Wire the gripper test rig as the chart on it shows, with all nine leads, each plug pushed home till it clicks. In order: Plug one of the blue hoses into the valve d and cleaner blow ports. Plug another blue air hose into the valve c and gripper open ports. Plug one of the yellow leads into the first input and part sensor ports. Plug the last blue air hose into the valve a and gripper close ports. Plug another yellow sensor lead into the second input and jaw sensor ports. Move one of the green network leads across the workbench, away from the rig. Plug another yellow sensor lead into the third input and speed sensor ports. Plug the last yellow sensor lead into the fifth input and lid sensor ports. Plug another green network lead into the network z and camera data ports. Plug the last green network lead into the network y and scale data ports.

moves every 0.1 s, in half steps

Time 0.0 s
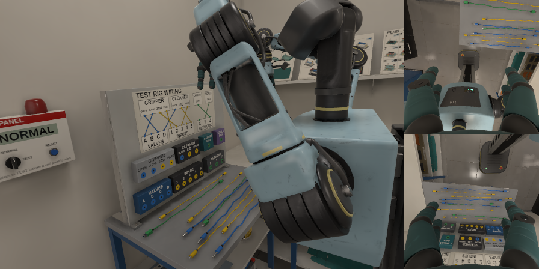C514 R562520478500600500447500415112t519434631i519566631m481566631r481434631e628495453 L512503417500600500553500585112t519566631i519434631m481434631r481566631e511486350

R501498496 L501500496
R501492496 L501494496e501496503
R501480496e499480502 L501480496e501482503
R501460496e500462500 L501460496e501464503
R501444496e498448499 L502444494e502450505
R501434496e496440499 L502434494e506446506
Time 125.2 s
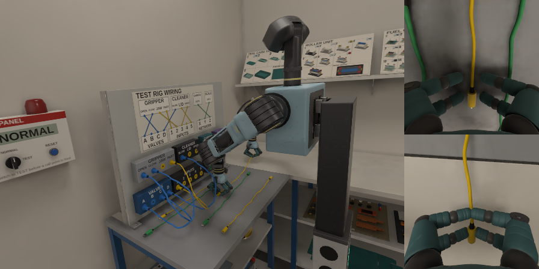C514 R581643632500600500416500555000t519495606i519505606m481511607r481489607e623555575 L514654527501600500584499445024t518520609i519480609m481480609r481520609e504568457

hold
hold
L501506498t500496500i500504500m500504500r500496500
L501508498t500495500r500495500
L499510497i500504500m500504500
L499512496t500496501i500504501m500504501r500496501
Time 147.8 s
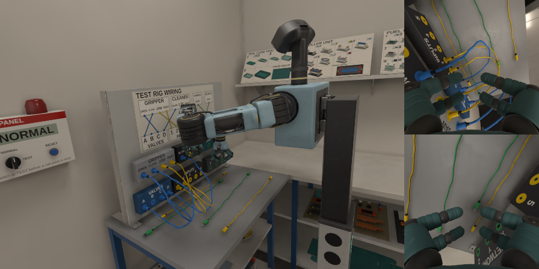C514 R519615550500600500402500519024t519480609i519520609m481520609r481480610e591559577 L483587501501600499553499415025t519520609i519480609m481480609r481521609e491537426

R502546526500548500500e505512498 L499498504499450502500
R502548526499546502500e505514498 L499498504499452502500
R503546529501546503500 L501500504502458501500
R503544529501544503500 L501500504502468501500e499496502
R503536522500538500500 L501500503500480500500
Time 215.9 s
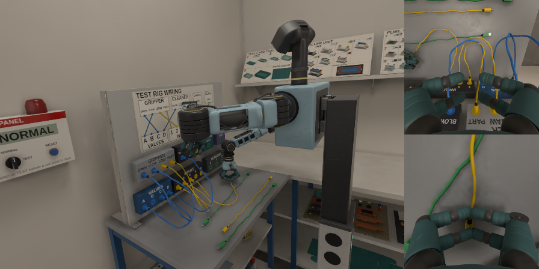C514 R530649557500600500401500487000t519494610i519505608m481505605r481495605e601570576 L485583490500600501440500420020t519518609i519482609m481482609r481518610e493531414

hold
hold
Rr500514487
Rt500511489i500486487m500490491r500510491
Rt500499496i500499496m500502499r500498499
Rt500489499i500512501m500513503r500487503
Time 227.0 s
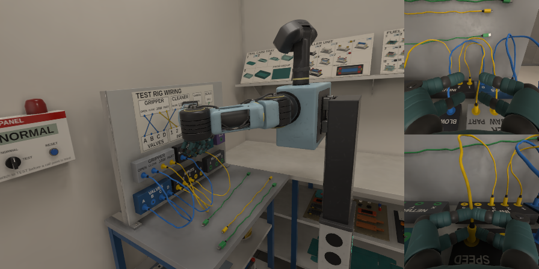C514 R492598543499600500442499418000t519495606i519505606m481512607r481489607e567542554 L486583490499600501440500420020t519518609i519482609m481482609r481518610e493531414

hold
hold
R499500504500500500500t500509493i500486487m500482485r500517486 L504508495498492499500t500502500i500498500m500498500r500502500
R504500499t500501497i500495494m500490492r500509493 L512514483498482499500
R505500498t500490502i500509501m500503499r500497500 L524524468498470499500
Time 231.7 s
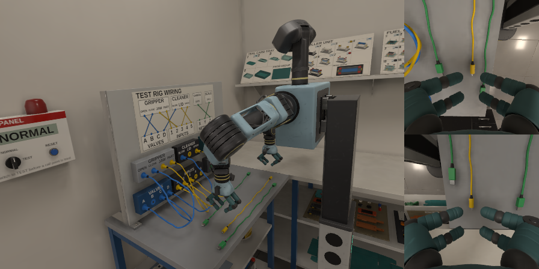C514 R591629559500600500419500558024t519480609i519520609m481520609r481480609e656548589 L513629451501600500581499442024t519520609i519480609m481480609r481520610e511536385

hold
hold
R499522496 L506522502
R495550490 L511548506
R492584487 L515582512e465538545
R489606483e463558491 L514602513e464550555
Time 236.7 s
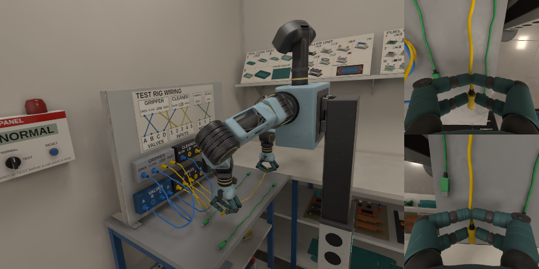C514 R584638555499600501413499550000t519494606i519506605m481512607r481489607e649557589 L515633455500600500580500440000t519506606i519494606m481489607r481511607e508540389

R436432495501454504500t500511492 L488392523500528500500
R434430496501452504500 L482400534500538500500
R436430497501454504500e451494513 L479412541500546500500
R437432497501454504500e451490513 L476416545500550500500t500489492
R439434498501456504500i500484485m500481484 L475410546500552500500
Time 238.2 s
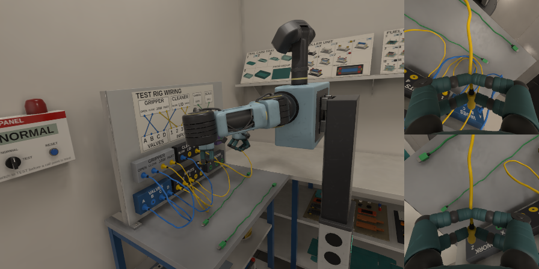C514 R544602552491600497409490459000t519495606i519506606m481511607r481489607e617553592 L500591481501600500494500400000t519505606i519494606m481489607r481511607e497532403

R424460486500456506500 L475480555501552503500
R424460488500456506500 L473480554502552501500
R423462490502456507500 L473480554499552502500
R423462490500456506500 L473480554500550500500
R423466490500456506500 L473480554502550501500
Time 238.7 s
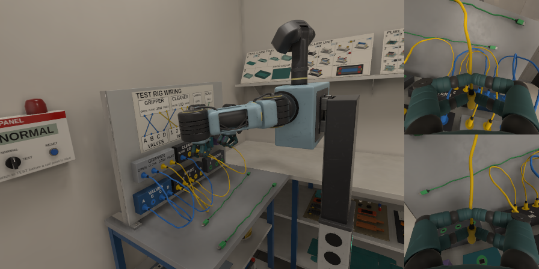C514 R528595550489599493427488433000t519495606i519506606m481511607r481489607e603550588 L493587492501600499459500409000t519505606i519494606m481489607r481511607e493532414

R429494490502460507500 L475480548502546501500
R441532492503466510500e461502478 L480484540502540501500
R461580495502478511500e487524483 L487488525501526503500
R482616498502490513500e506542487 L495494513
R496638499502498513500
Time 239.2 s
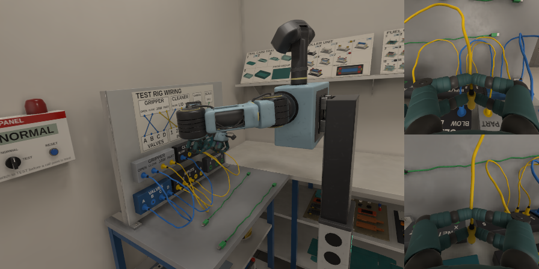C514 R517606549485599492441485421000t519495606i519506606m481511607r481489607e596552584 L490585498500600500440500420000t519505606i519494606m481489607r481511607e491531422

R503646499504500514500
R498642495502500513500
R487630489502500513500
R467598478
R452566468
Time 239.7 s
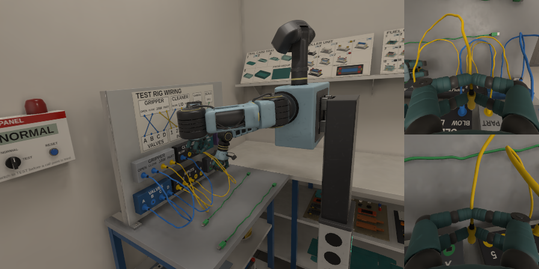C514 R514631547478597493443481420000t519495606i519506606m481511607r481489607e597563579 L490585498500600500440500420000t519505606i519494606m481489607r481511607e491531422

R440538464
R438526466501502503500
R443518480
R453514494
R471510503
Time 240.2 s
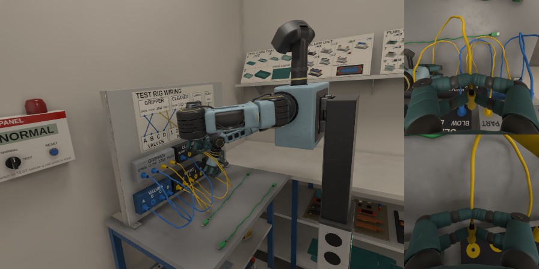C514 R502636542478597493442481420000t519495606i519506606m481511607r481489607e586565568 L489585498500600500440500420000t519505606i519494606m481489607r481511607e491531422

L504498501
R499502504 Lm500519484
Li500516485
R502498501
hold
Lr500481484
hold
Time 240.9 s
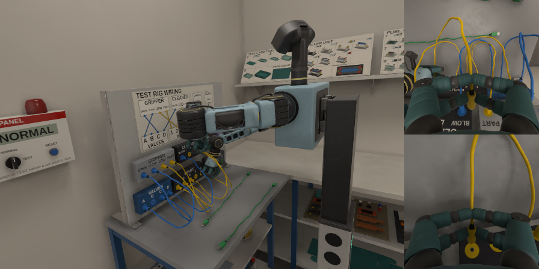C514 R500636543477597493442481421000t519495606i519506606m481511607r481489607e585565567 L489585498500600500440500420000t519505606i519495606m481489607r481511607e491531422

R502498501
R499498504
R494496506
R491496507 Lm500519483r500481483
R491496507
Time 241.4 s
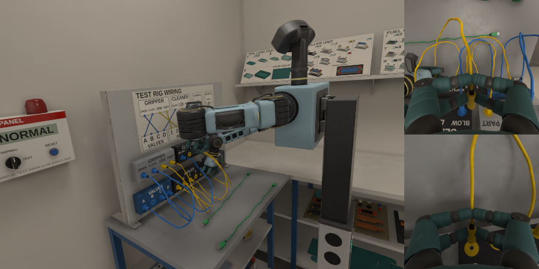C514 R499636544477597493442481421000t519495606i519505606m481511607r481489607e584565566 L490585498500600500440500420000t519505606i519494606m481489607r481511607e491531422

R490496509
R491496507
R493496508
R495498507
R495498507
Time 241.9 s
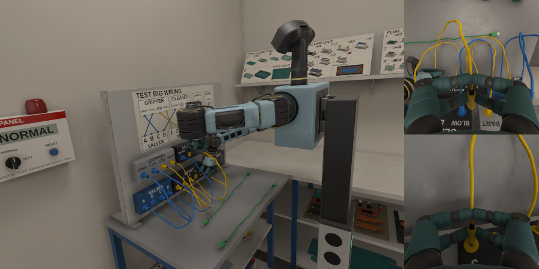C514 R497636545477597493442481421000t519495606i519505606m481511607r481489607e583564565 L490585498500600500440500420000t519505606i519494606m481489607r481511607e491531422

R495496507
R495492507500498500500
R495492509
R492494510
R490496509
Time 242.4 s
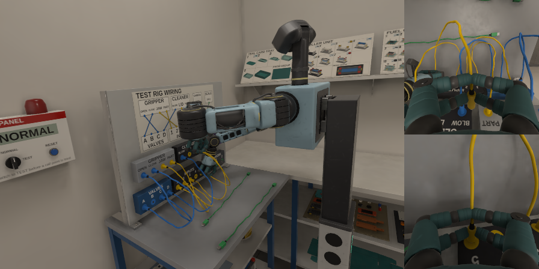C514 R496635546478597493443481420000t519495606i519505606m481511607r481489607e582563564 L490584498500600500440500420000t519505606i519494606m481489607r481511607e491531422

R488496511
R487496512
R487496514
R487498512
hold
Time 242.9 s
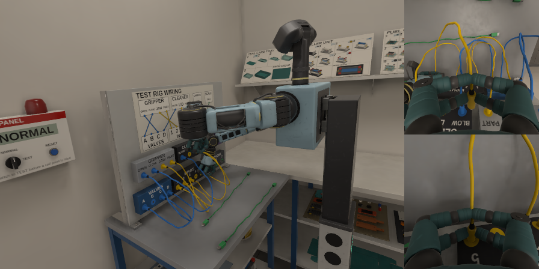C514 R495635547477597493443481420000t519495606i519505606m481511607r481489607e580563563 L490584498500600500440500420000t519505606i519495606m481489607r481511607e491531422

hold
hold
hold
R499498504500500500500
R504498499t500506495i500489491m500485488r500515488
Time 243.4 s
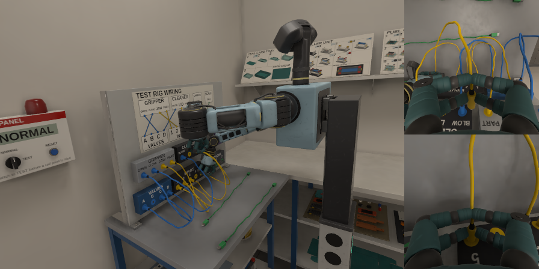C514 R495635547477597493443481420000t519495606i519505606m481511607r481489607e580563562 L490584498500600500440500420000t519505606i519495606m481489607r481511607e491531422

R505498498t500496500i500501499m500496497r500504497
Rt500488503i500511503m500505501r500495501
Rt500487503i500513503m500507501r500493501
R505494498t500488503i500513503m500507501r500494501
R511480498t500491502i500506501m500504501r500495501
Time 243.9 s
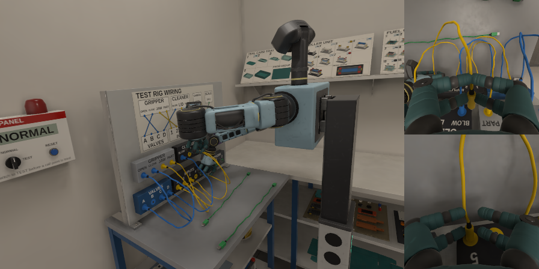C514 R495634546477597493443481420019t519483608i519518609m481518609r481482609e581563564 L489585498500600500440500420000t519505606i519495606m481489607r481511607e491531422

R525466496t500493502i500502501e515488531
R551464486501500496500t500496501r500500501e531488545
R579470479503500491500t500502500r500501500
R594478497509500480500t500504500m500499500r500502500
R596478523512502470500
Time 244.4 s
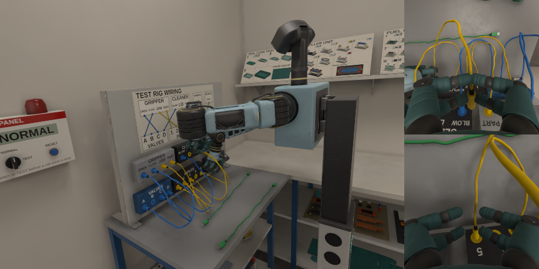C514 R507629545482598497442487420022t519481610i519519609m481518609r481481609e587561572 L490585498500600500440500420000t519505606i519495606m481489607r481511607e491531422

R580456538512502470500t500502500
R559428537511502474500
R534398523506500483500
R519380511504500489500 L503500503
R509370503500500494500 L507504517
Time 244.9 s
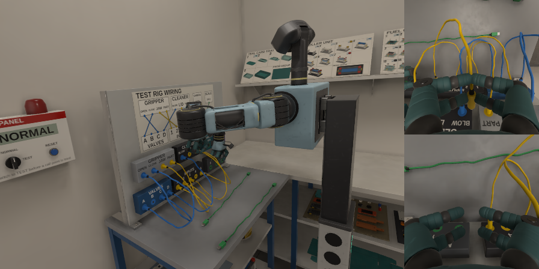C514 R516612551495600502440499420020t519482610i519519609m481518609r481482609e590555578 L490585499500600500440500420000t519505606i519494606m481489607r481511607e491531422

R506366500e487442514 L511508536e494498540
R508366501499500496500 L516516563e493504568
R518372502498500495500 L520522588e495506587
R549394504498500495500 L523530603e500512604
R578422506496500494500 L522534607e506512610
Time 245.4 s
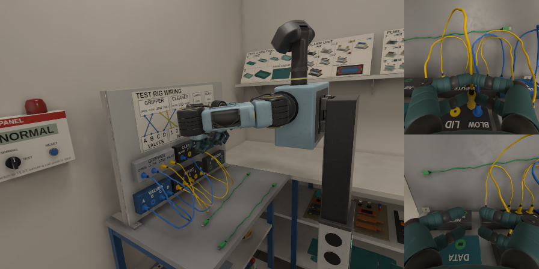C514 R520588551497600502440499420020t519482610i519519609m481518609r481482609e589545582 L492589513501600499440500420000t519505606i519494606m481489607r481511607e490532435

R587450507 L509542590
R577470504498500495500 L493546569
R551484501498500495500 L479544548
L472536531
L477522517
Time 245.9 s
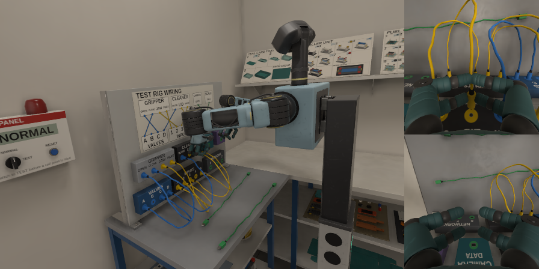C514 R531583552499600500440499420020t519482610i519519609m481518609r481482609e598544588 L490597525501600499440500420000t519505606i519495606m481489607r481511607e492536449

hold
hold
R504498499
hold
hold
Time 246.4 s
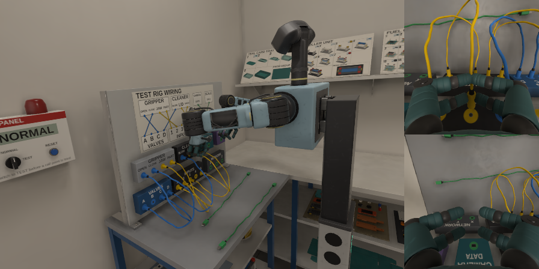C514 R532583552500600500440500420020t519482610i519519609m481518609r481482609e598544588 L488598526500600500440500420000t519505606i519494606m481489607r481511607e492536450

hold
hold
L497498501
L496498505
L494498506
L493500508
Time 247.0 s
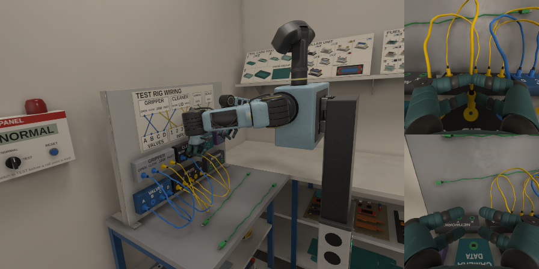C514 R531583552500600500440500420020t519482610i519519609m481518609r481482609e598544588 L487598527500600500440500420000t519505606i519494606m481489607r481511607e492536450

L491500507
L493500508
L494498506
L494498504
L494498504
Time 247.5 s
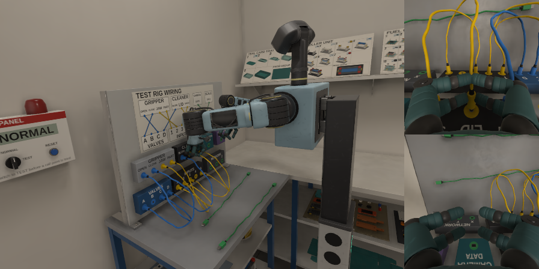C514 R531583552500600500440500420020t519482610i519519609m481518609r481482609e598544588 L485598529500600500440500420000t519505606i519494606m481489607r481511607e493536452

L494498504
L494500504
L492500506
L491500507
L488500509
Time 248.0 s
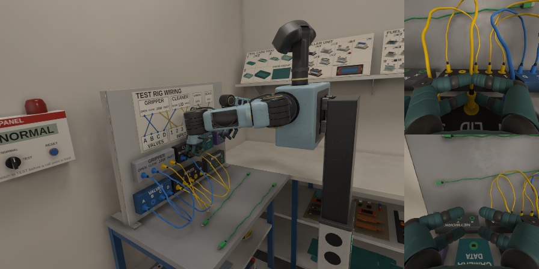C514 R532583552500600500440500420020t519482610i519519609m481518609r481482609e598544588 L484598529500600500440500420000t519505606i519494606m481489607r481511607e493537454

L487500508
L486500510
L483502511
L483502513
hold
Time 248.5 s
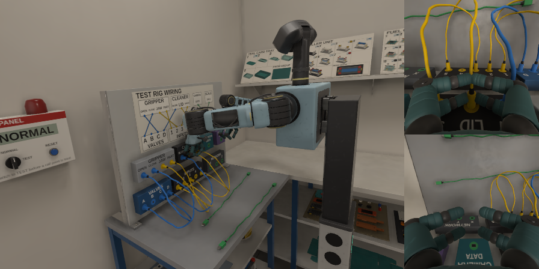C514 R532583552500600500440500420020t519482610i519519609m481518609r481482609e597544588 L483598530500600500440500420000t519505606i519494606m481489607r481511607e494537455

L488500509
hold
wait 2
R504512508500508500500t500498500i500502500m500502500r500498500 L497500503t500491493i500514487m500517486r500483486
R511520512500516500500 L503498497t500500498i500504495m500508493r500492493
R521534520500528500500m500502500 L504498495t500511502i500491501m500496500r500504500
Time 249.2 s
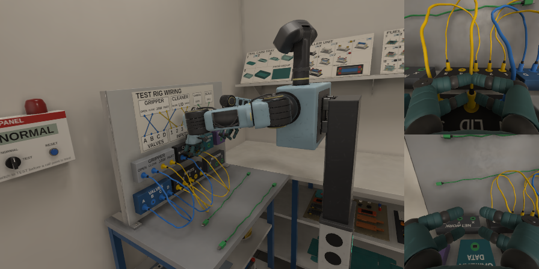C514 R532583552499600500438500421022t519481610i519519609m481518609r481481609e598544588 L483598530499600501440500420000t519505606i519494606m481489607r481511607e494537455

R528542523500538500500 L503498497t500513503i500486503m500491502r500508502
R536546523500544500500 Lt500515503i500484503m500491502r500509502
R540548525500546500500 L506494496t500508502i500490502m500493502
R542548525500548500500 L510476491i500496501m500497501r500503501
R540550525500548500500 L518456485t500499500
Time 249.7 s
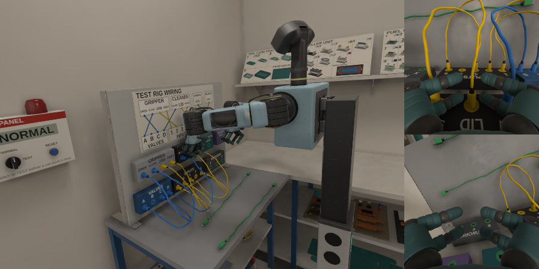C514 R538593558499600500418500443024t519480610i519520609m481520609r481480609e607549591 L483597530500600500440500420026t519521609i519479609m481479609r481521609e493536454

R538550526500548500500 L541444468t500499500i500501500m500501500
R537552528501548498500 L568446450e487474453
R537552528500548500500 L584456442500490500500
R537550528500548500500 L587466446500478500500
R536550530500548500500 L575480462499464497500
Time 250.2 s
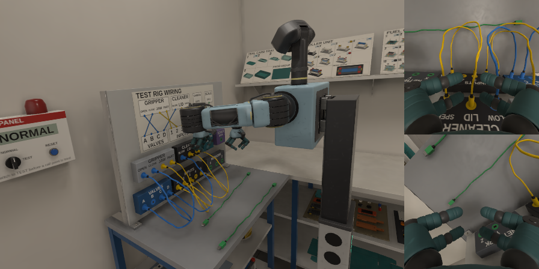C514 R546604563500600500404500473024t519480610i519520609m481520609r481480609e617552592 L495588522499600501444500417024t519520609i519480609m481480609r481521610e491532445

R536550531500548500500 L557490482499456497500
R536552531500548500500 L544496496499452497500
R535552533502548501500 L537500502499450497500
R536550531502548501500 L535500502501450498500
R538550532502548501500 L535500502501452498500
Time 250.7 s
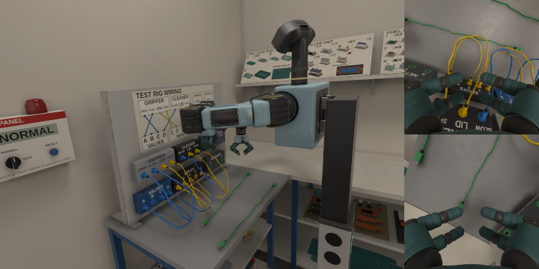C514 R552614570500600500400500507024t519480610i519520609m481520609r481480609e626555592 L505587521500600500473500404024t519520609i519480609m481480609r481521610e491532445

R538550530500548500500 L535498502500452500500e503498516
R538550532500548500500 L533500503500450500500e503498516
R535550533500548500500 L533500503500450500500e503496516
R534548531500544500500 L531500502500450500500
R529540527500538500500 L531500502501452498500
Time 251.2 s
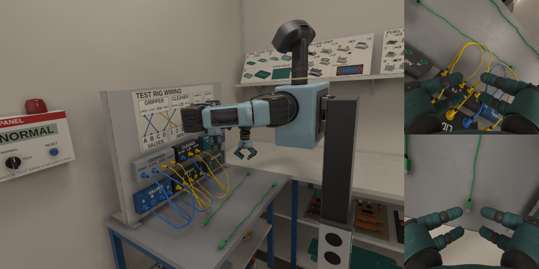C514 R559625577500600500408500539024t519480610i519520609m481520609r481480609e633556592 L511587522499600500507500400024t519520609i519480609m481480609r481521610e491532447

R522530521500528500500 L529500502501452498500
R515518512500518500500 L529500502501452498500
L529500502500450500500
L529500502500450500500
L529500502500450500500
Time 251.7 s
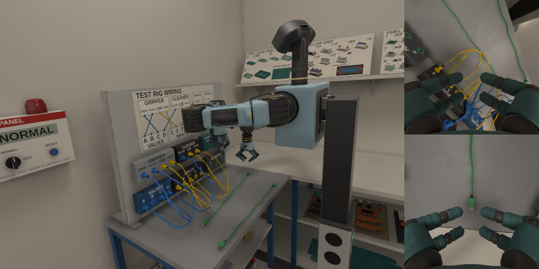C514 R562629580500600500414500551024t519480610i519520609m481520609r481480609e636556591 L517587523500600500540500408024t519520609i519480609m481480609r481521610e492533450

L527498501500450500500
L527498501500452500500
L527498501500452500500
L525500500501452498500e503500510
L525500500501452498500e502494511
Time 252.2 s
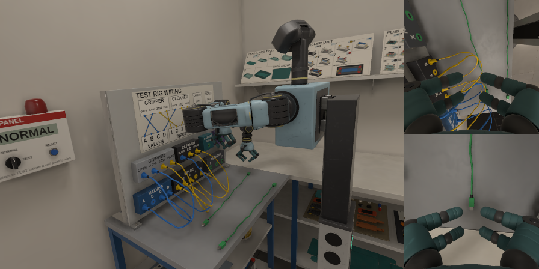C514 R562629580500600500414500551024t519480610i519520609m481520609r481480609e636556591 L522587523500600500569500427024t519520609i519480609m481480609r481521610e493534453

Re495496502 L523500500500452500500e503496510
L520500498500460500500
L516498497500468500500
hold
hold
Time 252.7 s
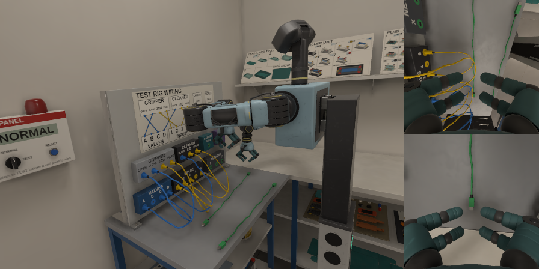C514 R562629580500600500414500551024t519480610i519520609m481520609r481480609e636556592 L526587524500600500585500448024t519520609i519480609m481480609r481521610e493533454

hold
hold
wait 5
R498522493
R493550489502502501500
R491584484
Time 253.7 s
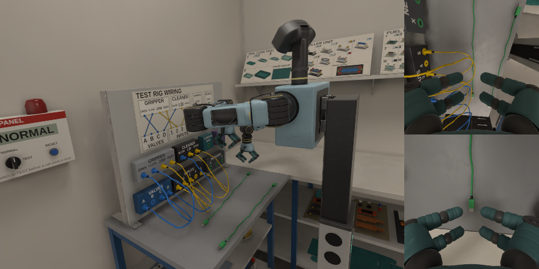C514 R562632579500600500414500551024t519480610i519520609m481520609r481480609e635557591 L526587524500600500586500449024t519520609i519480609m481480609r481521610e493533454

R488604481502504501500
R491604482
R496590488
R500568494
R501548496
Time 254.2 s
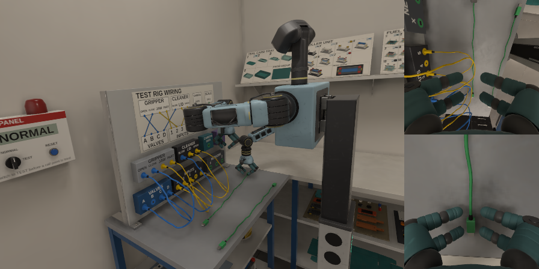C514 R560650577500600500415500552024t519480610i519520609m481520609r481480609e630565587 L526587524500600500586500449024t519520609i519480609m481480609r481521610e493533455

R501528496
hold
hold
R501504498500500500500
L499500497
Ri500499500
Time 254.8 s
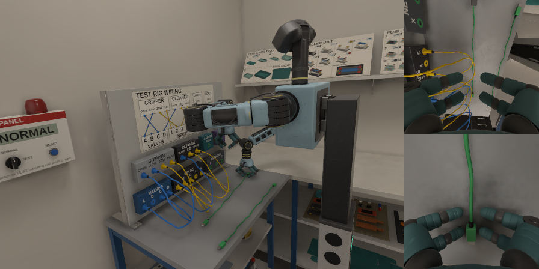C514 R560654577500600500415500552024t519480609i519520609m481520609r481480609e629567586 L526587523500600500586500449024t519520609i519480609m481480609r481521610e493533454

hold
Rt500505500i500495500m500495500r500505500
R501506498
Rt500505500i500495500
Rt500504501i500496501m500496501r500504501
Rt500504501i500496501m500496501r500504501
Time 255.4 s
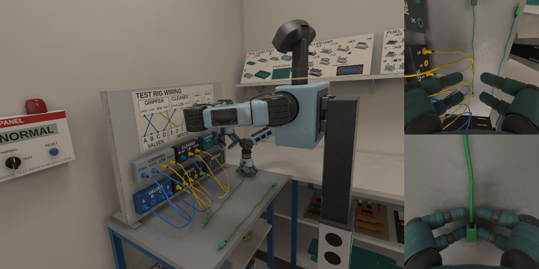C514 R560654577500600500415500552012t519486608i519515608m481515608r481485608e629567586 L526587523500600500586500449024t519520609i519480609m481480609r481521610e493533454

Rt500504501i500496501m500501501r500499501
Rt500505500i500495500
Rt500505500i500495500
R503506499t500505500i500495500
Rt500503501
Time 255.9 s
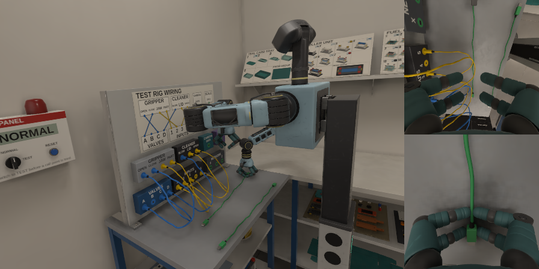C514 R560654577500600500415500552002t519492609i519510609m481515609r481485609e629567586 L526587523500600500586500449024t519520609i519480609m481480609r481521610e493533454

Rt500505496i500492494m500492495r500508495
Rt500510492i500484487m500483488r500517488
Rt500513487i500479479m500478481r500521481
Ri500480481m500480482r500519483
R503494499i500481482
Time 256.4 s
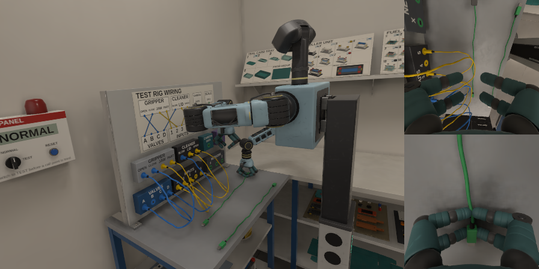C514 R560654577500600500415500552000t519493608i519508608m481513607r481488607e629567586 L526587523500600500586500449024t519520609i519480609m481480609r481521610e493533454

R503476499m500481483
R501458498
R498446495
R498452493
R498468493
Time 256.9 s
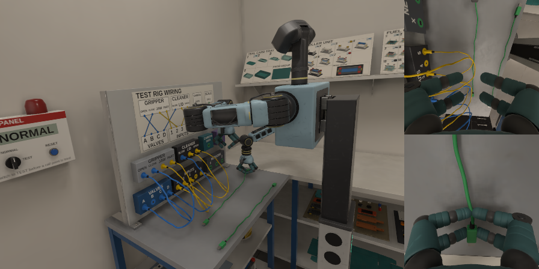C514 R560647577500600500415499552000t519493607i519508607m481513607r481488607e631565587 L526587524500600500586500449024t519520609i519480609m481480609r481521610e493533454

hold
Rt500512490i500483484
Rt500511491
R501498498
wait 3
R501498498
hold
hold
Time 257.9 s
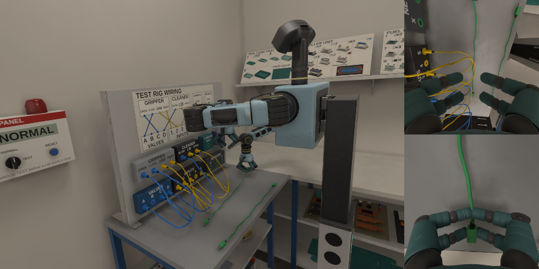C514 R560645576500600500415500552000t519494606i519506607m481513607r481488607e631564588 L526587524500600500586500449024t519520609i519480609m481480609r481521610e493533454

R513496517e506488508 L517500512
R525496536 L534502529
R538496560 L554518551
R546496573 L565540563
R552496582 L557574554
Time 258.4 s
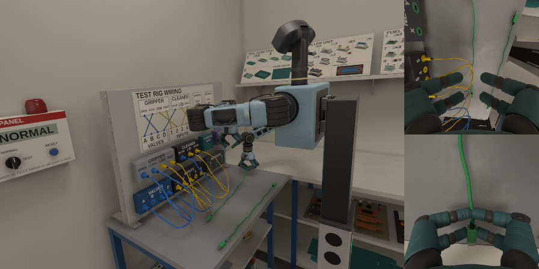C514 R564645584500600500415500552000t519494606i519506607m481513607r481488607e635561590 L532589530500600499586499449024t519520609i519480609m481480609r481521610e497535463

R553494584 L541604535
R553494584 L520624515e521552520
R552494582 L508632503
R550494581 L501634496
R552496582 L501628496
